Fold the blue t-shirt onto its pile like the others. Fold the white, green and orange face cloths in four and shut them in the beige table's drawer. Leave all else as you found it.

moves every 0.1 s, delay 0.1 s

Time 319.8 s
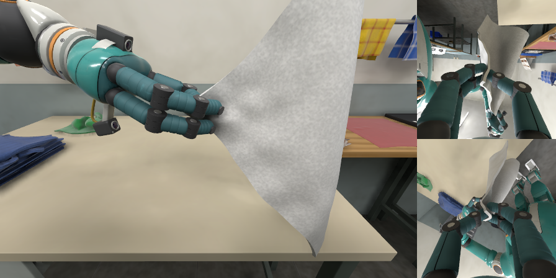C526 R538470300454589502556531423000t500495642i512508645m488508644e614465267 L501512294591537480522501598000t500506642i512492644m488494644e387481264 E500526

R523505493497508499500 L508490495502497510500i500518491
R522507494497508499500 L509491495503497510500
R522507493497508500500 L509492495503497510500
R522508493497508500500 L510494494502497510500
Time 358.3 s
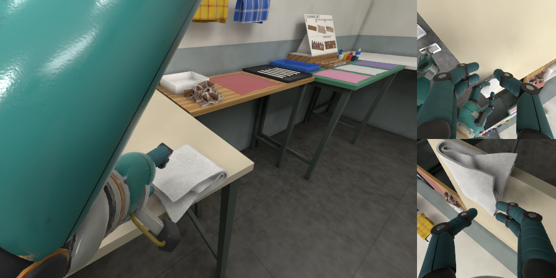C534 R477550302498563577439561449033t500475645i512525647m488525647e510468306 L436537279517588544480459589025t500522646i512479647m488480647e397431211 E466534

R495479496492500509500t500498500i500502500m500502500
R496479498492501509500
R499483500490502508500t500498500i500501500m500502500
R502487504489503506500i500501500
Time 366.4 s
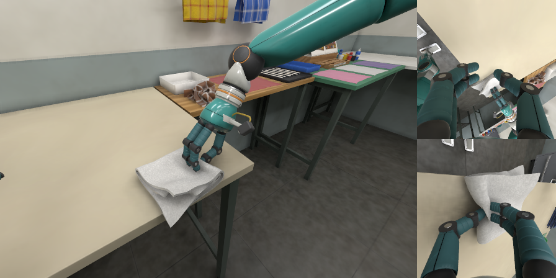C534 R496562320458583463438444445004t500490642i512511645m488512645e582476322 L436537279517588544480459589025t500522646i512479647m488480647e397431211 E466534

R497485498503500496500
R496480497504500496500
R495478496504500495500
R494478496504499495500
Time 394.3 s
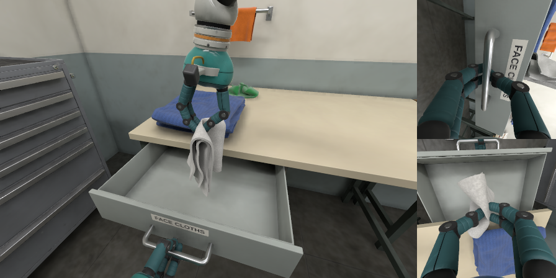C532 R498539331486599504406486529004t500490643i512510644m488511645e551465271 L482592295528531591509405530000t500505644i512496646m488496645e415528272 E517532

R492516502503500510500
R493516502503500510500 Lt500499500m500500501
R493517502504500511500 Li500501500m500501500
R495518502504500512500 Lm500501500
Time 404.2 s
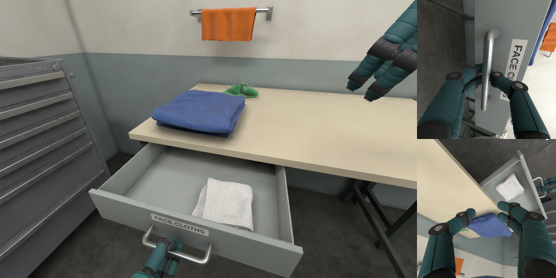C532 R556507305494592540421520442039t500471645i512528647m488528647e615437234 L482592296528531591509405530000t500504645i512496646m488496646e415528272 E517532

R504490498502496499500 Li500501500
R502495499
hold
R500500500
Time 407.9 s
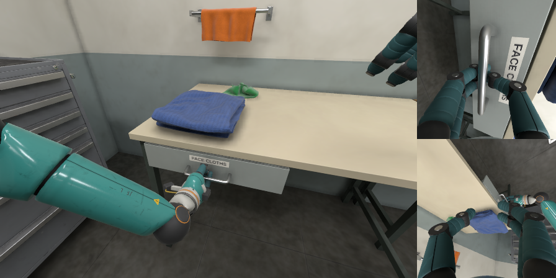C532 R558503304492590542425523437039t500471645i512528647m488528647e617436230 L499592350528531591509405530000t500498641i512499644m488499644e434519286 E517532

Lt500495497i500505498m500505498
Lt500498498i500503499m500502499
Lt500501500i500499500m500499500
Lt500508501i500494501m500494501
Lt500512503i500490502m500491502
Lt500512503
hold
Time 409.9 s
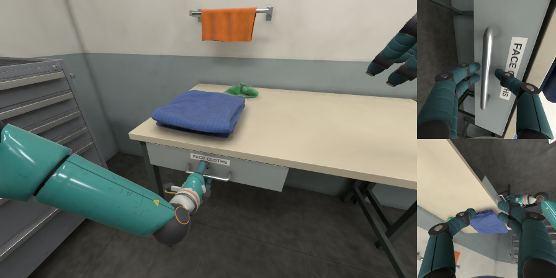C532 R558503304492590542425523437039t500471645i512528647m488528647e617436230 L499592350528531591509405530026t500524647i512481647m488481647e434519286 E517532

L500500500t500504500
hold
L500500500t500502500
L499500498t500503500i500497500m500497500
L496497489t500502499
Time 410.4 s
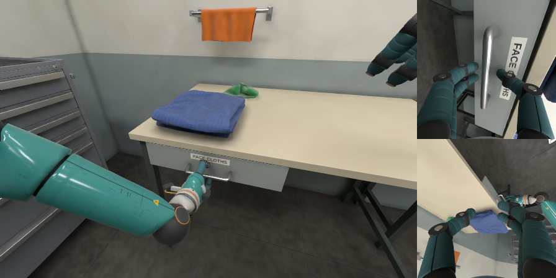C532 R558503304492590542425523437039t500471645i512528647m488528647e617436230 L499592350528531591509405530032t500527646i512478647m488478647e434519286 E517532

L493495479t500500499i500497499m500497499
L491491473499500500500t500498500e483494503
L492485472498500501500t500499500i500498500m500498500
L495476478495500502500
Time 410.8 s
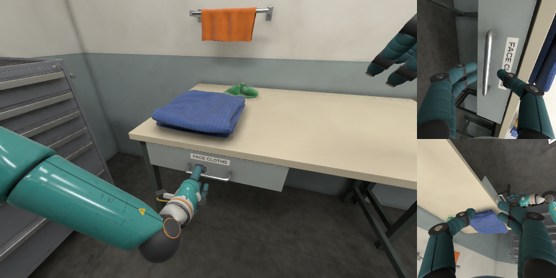C532 R558503304492590542425523437039t500471645i512528647m488528647e617436230 L496589340528533590509405531035t500527646i512475646m488475646e428518286 E517532

L497469484492500502500i500498500m500498500
L499464489493500502500
L500463491494500502500t500501500
L501463493494501502500i500499500m500499500
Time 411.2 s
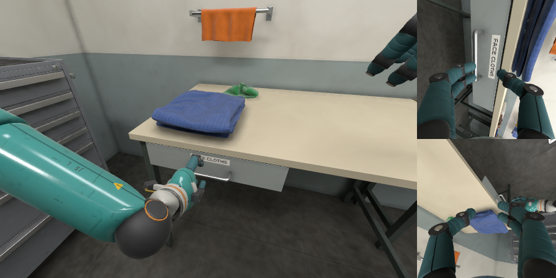C532 R558503304492590542425523437039t500471645i512528647m488528647e617436230 L495575333526542587512409541037t500527646i512474646m488474646e420509291 E517532

L501463494494500502500t500501500m500499500
L501463495495500502500t500501500e494472512
R500500500501500500500 L501462496495500502500t500501500i500499500m500499500
R500499500502499499500 L501462498495500501500
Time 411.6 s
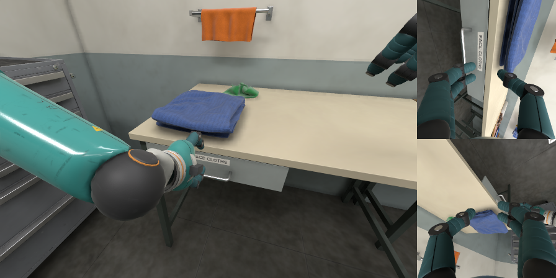C532 R558503304492590542425523437039t500471645i512528647m488528647e617436230 L495559331525551582515414548039t500528646i512473646m488473646e415497296 E517532

R500498501502498498500t500499500 L502463500496501501500t500501500i500499500m500499500
R500496504503497497500 L502463502497501500500i500499500
R500494508504495496500 L502463503498501500500
R500491511505495495500 L502463505498502500500
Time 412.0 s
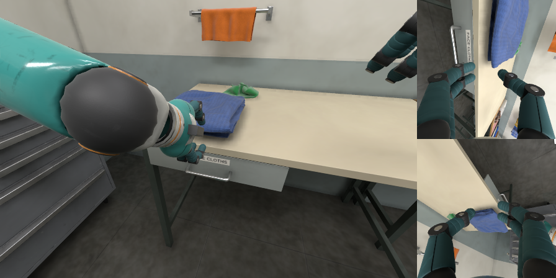C532 R558502305494589545429528436040t500471645i512528647m488528647e617435230 L496542331526555579516417553040t500529646i512472646m488472646e413485299 E517532

R500488512505496495500 L503463507498502499500t500501500i500499500m500499500
R501486514505496496500 L503463508498501499500
R501486516504495496500i500501500m500501500 L504464508498501500500
R501485517504496496500 L504464509498501500500
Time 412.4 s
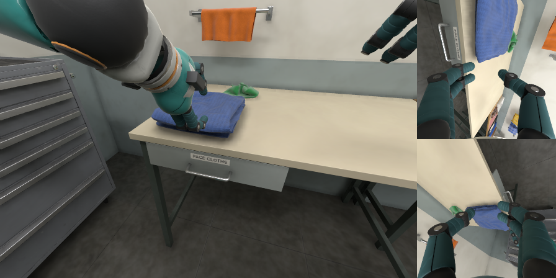C532 R558496311496586551436537433040t500471645i512528647m488528647e615434231 L497526334528557577517418555042t500530646i512471646m488471646e410474300 E517532

R500484518504496497500 L504464509498501499500e497471500
R500483519505496497500 L504464510498502499500
R501483519505496496500e493493505 L504464511498502500500t500501500i500499500m500499500
R501483520505496496500 L504465512498501500500
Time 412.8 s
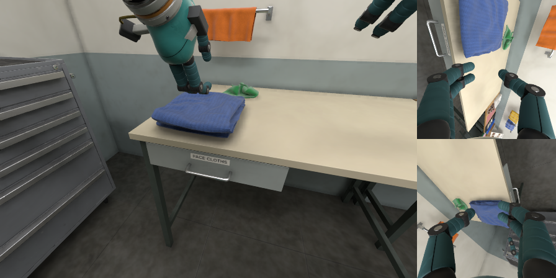C532 R559489319497582556442545432041t500471645i512528647m488528647e613432233 L499510338530560574518420557042t500530646i512471646m488471646e409461300 E517532

R501482520505495496500t500499500i500501500m500501500 L504465512498501499500
R502482520505495495500 L504465513498502499500
R501482521505496495500 L504465514498502500500
R501482521504496494500 L505466516498501500500
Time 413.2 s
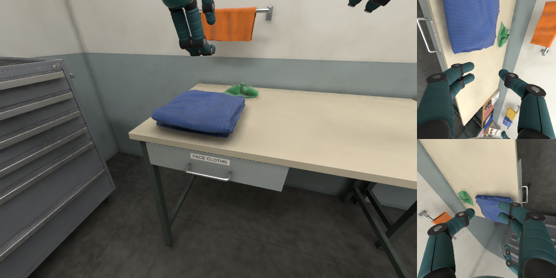C532 R559481328499578562450553431042t500470645i512529647m488529647e610430236 L501494344532562572518421559044t500531646i512470646m488470646e408452299 E517532

R502482521504496494500 L505468517
R501482522504497494500 L506469518499501499500
R501481522504497494500 L507469519
R502481522504496494500 L507470521499501500500
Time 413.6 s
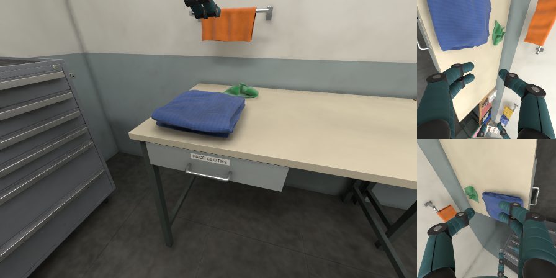C532 R560473338502575566459561432042t500470645i512529647m488529647e605429240 L503480352534563570518423561044t500531646i512470646m488470646e410445298 E517532

R502482523504496494500e487494509 L507471523499501500500
R502481524504497494500 L507473525499501499500
R502480524504497494500 L507473525499501499500
R502481524504497494500 L507474526
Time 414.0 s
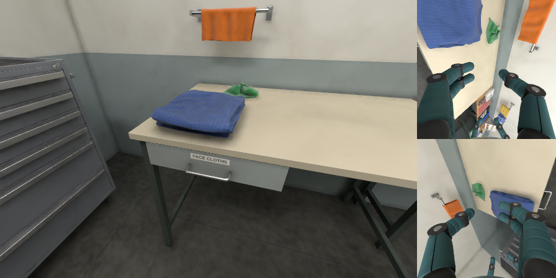C532 R561464348505571570469568433042t500470645i512529647m488529647e600427245 L506468362535564568519424562044t500531646i512470646m488470646e415441299 E517532

R502481523504497494500 L508476526499501500500
R502483520504497495500 L507482523
R501486516503498496500 L506486518500500499500
R501490512502499497500 L504490514500500499500
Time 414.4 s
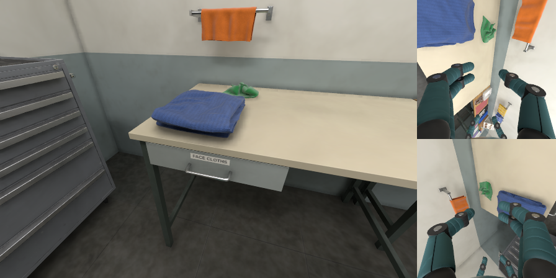C532 R562457358507567574478573436042t500470645i512529647m488529647e594426249 L509458373536565567520425563044t500531646i512470646m488470646e423438301 E517532

R501493508502499498500 L502492510
R500497504 L501496505
L501499501
R500500500
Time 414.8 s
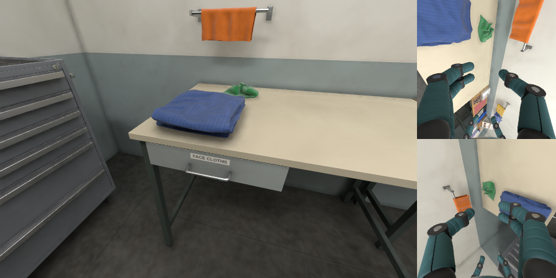C532 R562454361508565575481575437042t500470645i512529647m488529647e591426251 L510456376536565567519425563044t500531646i512470646m488470646e427438301 E517532

hold
hold
B504502500
B512506500
B520511500
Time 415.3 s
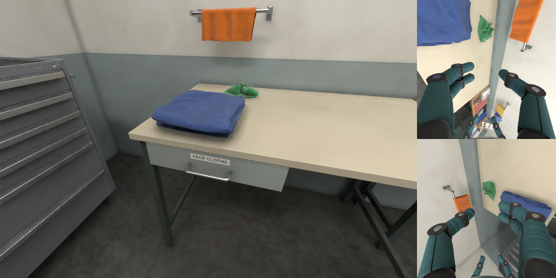C531 R562454361508565575481575437042t500470645i512529647m488529647e591427252 L510456376536565567519425563044t500531646i512470646m488470646e427438302 E517532

B528515501
B535518501
B542522500
B547525500
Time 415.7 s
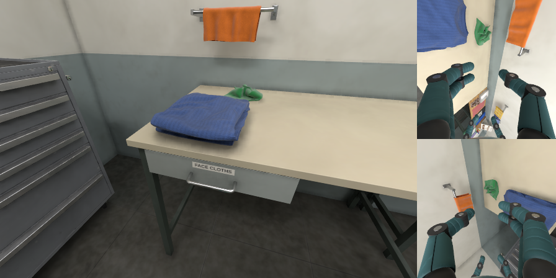C531 R562454361508565575481575437042t500470645i512529647m488529647e591427251 L510456376536565567519425563044t500531646i512470646m488470646e428438301 E517532

B552527501
B556529501
B558531501
L500500501 B559532501
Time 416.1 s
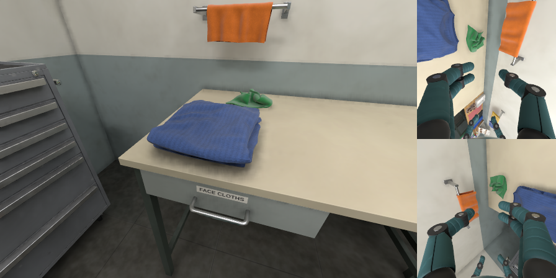C531 R562454361508565575481575437042t500470645i512529647m488529647e591426251 L510456376536565567519425563044t500531646i512470646m488470646e427438301 E517532

B560532501
B560531501
B558530501
B554528501
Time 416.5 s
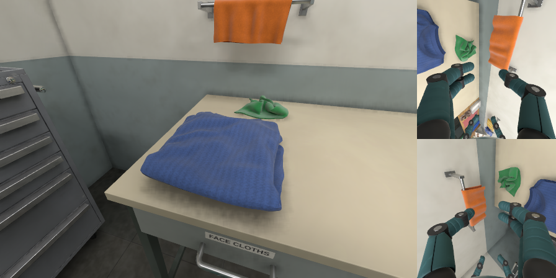C532 R562454361508565575481575437042t500470645i512529647m488529647e591426251 L510456376536565567519425563044t500531646i512470646m488470646e428438301 E517532

B550526500
B546524500
B540521501
B533518501
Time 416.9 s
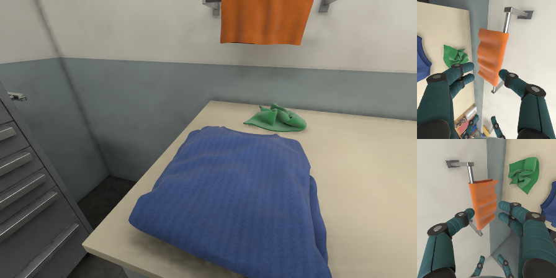C532 R562454361508565575481575437042t500470645i512529647m488529647e591426251 L510456376536565567519425563044t500531646i512470646m488470646e428438301 E517532

B525514500
B517509500
B510505500
hold
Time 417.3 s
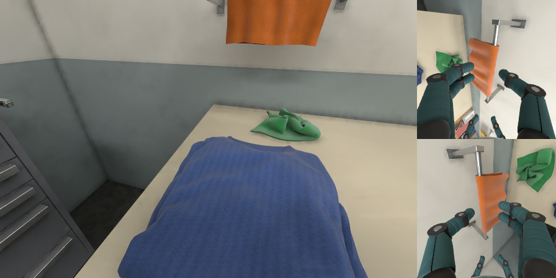C532 R562454361508565575481575437042t500470645i512529647m488529647e591426251 L510456377536565567519425563044t500531646i512470646m488470646e428438300 E517532

hold
hold
hold
hold
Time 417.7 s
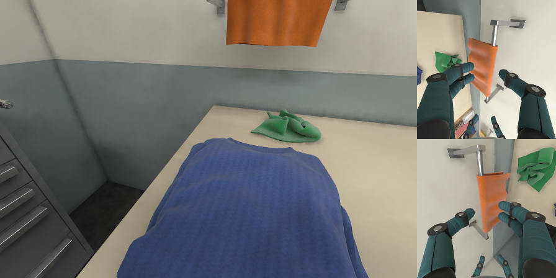C531 R562454361508565575480575437042t500470645i512529647m488529647e591426251 L510456376536565567519425563044t500531646i512470646m488470646e427438301 E517532

E500498
E495483
E484455
E472424
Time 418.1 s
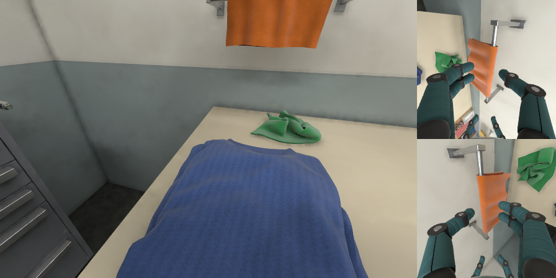C531 R562455361507565575481575437042t500470645i512529647m488529647e591427251 L510456376536565567519425563044t500531646i512470646m488470646e427438301 E517531

E465403
E464401
E471420
hold
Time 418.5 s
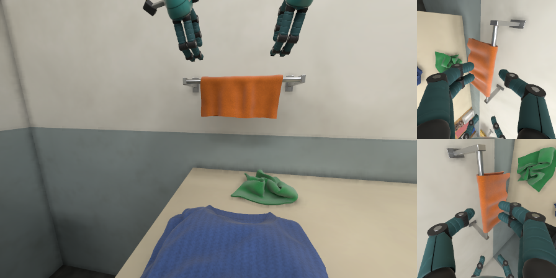C510 R543463366497565576489575435042t500470645i512529647m488529647e587436261 L490465374527565571510425565044t500531646i512470646m488470646e418447288 E509510

hold
hold
hold
hold
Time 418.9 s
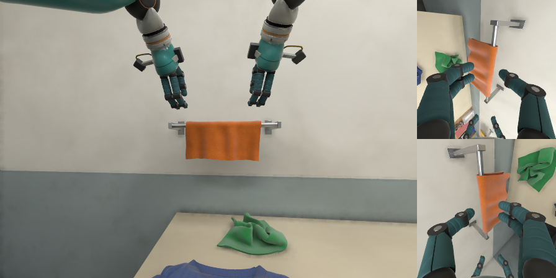C500 R535467369493565575493575434042t500470645i512529647m488529647e584440266 L481469374522565573507425565044t500531646i512470646m488470646e415451284 E506500

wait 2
R501501502 L501501503
R502502506 L501502506
R503504509 L502504510
R504505511 L502504512
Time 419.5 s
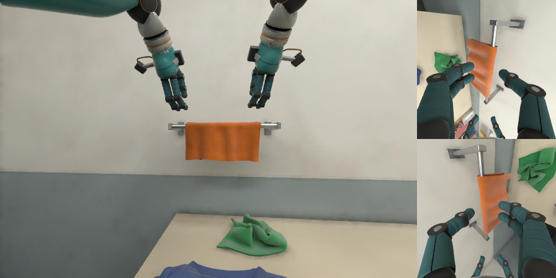C500 R536468371493565575493575434042t500470645i512529647m488529647e584440267 L481469376522565573506425566044t500531646i512470646m488470646e415451284 E506500

R505506512 L503505513
R505506512500501500500 L502504513
R504506512 L503505513
R504505512 L502504513
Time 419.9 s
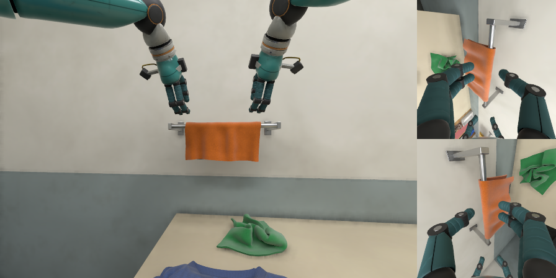C500 R538470376493566575493575434042t500470645i512529647m488529647e582443269 L482472381522565572507425566044t500531646i512470646m488470646e420453286 E506500

R505505512500500499500 L502505513
R504506512 L503505513
R504506512 L503506514
R504506512501501500500 L502505514500500501500
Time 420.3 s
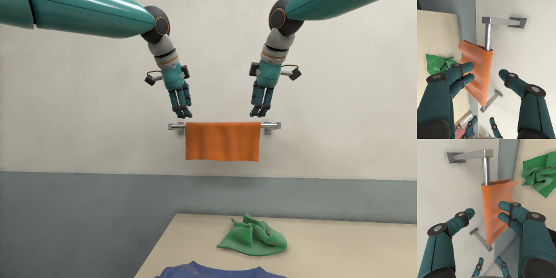C500 R539473381494566575493575434042t500470645i512529647m488529647e578446272 L484474387522565572507425566044t500531646i512470646m488470646e425455288 E506500

R504506512 L502505513
R503506512500501500500 L503505512
R502507512 L503507512
R501508511 L503508512
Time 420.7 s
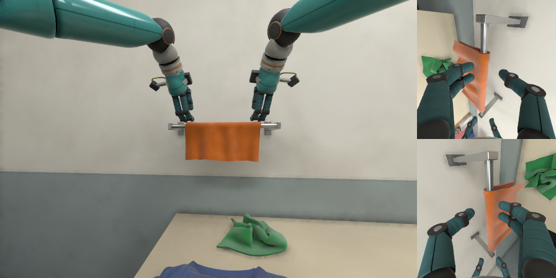C500 R541476386495566575492575434042t500470645i512529647m488529647e573450274 L485476393522566572508425566044t500531646i512470646m488470646e432456289 E506500

R501509511500500499500 L503508511
R500509511 L503508511
R499509511 L503509511
R499508511 L503509510
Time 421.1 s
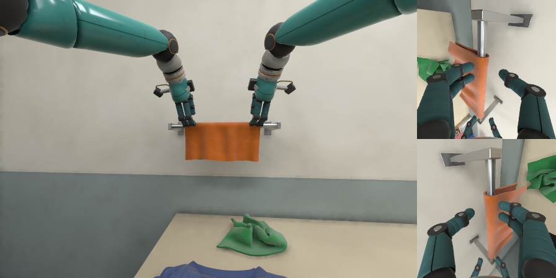C500 R541480391495566575493575434042t500470645i512529647m488529647e566454277 L486480398522566572508425566044t500531646i512470646m488470646e440458290 E506500

R499507510 L503508509
R499507507 L503505507
R500506504 L502504505
R501504502 L501503503
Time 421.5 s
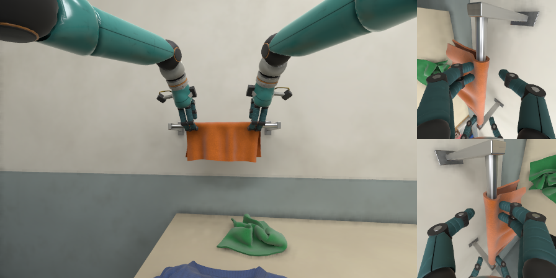C500 R541483395495566575493575434043t500470645i512530647m488529647e555458278 L487483401522566572507425566044t500531646i512470646m488470646e449460290 E506500

R500503501
L500500501
hold
hold
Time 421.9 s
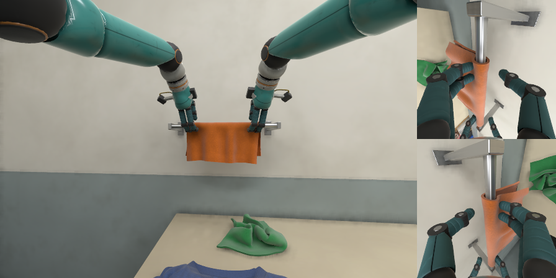C500 R541484395495566575493575434043t500470645i512530647m488529647e553460278 L487484402521566572508425566044t500531646i512470646m488470646e452460290 E506500

hold
hold
hold
hold
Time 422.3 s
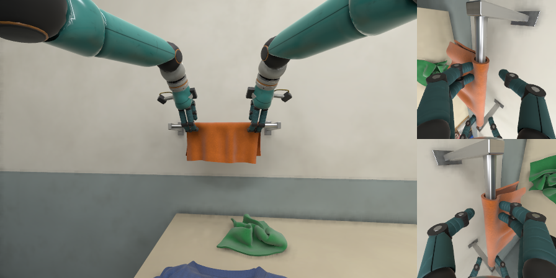C500 R541484395495566575493575434043t500470645i512530647m488529647e553460278 L487484402521566572508425566044t500531646i512470646m488470646e452460290 E506500

L501499500
Li500501500
hold
hold
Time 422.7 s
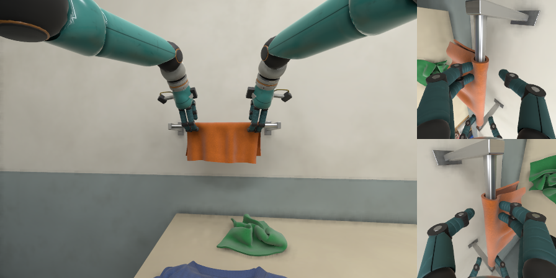C500 R541484395495566575493575434043t500470645i512530647m488529647e553460278 L487484402521566572508425566044t500531646i512469647m488470646e452460290 E506500

hold
Li500502500
Lm500501500
hold
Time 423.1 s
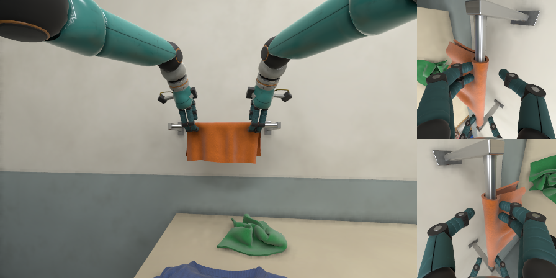C500 R541484395495566575493575434043t500470645i512530647m488529647e553459278 L487484402521566572508425566044t500531646i512469647m488470646e452460290 E506500

hold
Li500502500
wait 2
Li500503500
Rt500501500i500499500m500499500 Lt500499500i500502500
Rt500504499i500496499m500496499 L500501500t500496499i500504499m500503499
Rt500505500i500495500m500495500 L500502499t500495500i500506500m500505500
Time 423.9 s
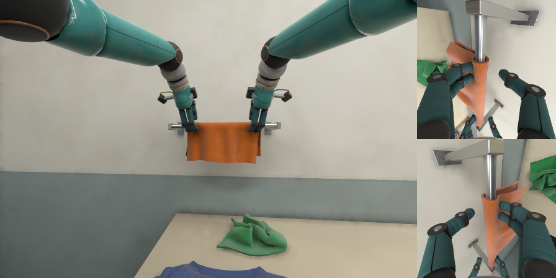C500 R541484395495566575493575434042t500470645i512530647m488529647e553460278 L487484402521566572508425566044t500531646i512470647m488470647e452460290 E506500

R500501500t500501500i500499500m500498500 L499503499t500495500
R499502499t500503499i500496499m500496499 L499502498t500496500i500505500m500504500
R500502498t500504500i500495500m500495500 L499502498t500496500i500506500m500505500
R500502498m500495500 L500503498t500495500i500506499m500505500
